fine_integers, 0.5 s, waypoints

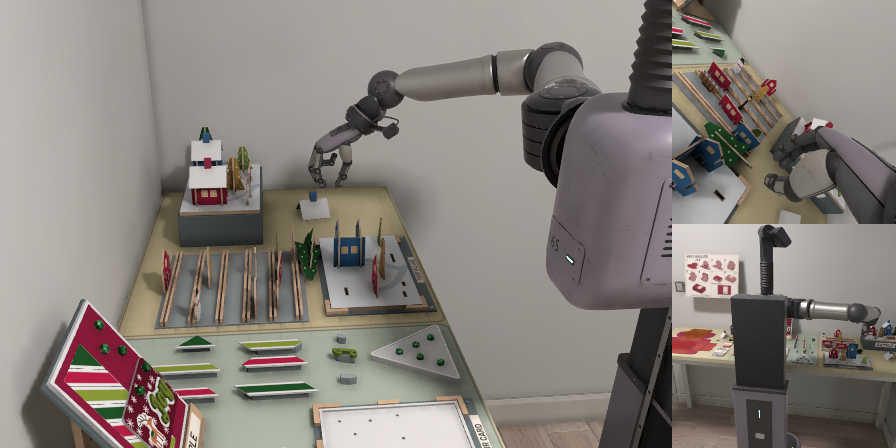R 330 -548 145, 3 0 -100, 100 0 3, 16, tips 13 26 104, 20 54 105, 5 54 105, -8 34 55. Base. Camera 451 622 614, -10 -90 -43, -99 11 1
32988,-54843,14516,22076,22046,311,1599,1256,2558,10427,1950,5400,10482,498,5433,10498,-816,3352,5505,0,0,0

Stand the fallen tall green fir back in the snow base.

35999,-53541,5734,19073,19558,3616,1610,1307,2493,10440,1951,5333,10584,498,5400,10556,-814,3352,5517,-10,0,0
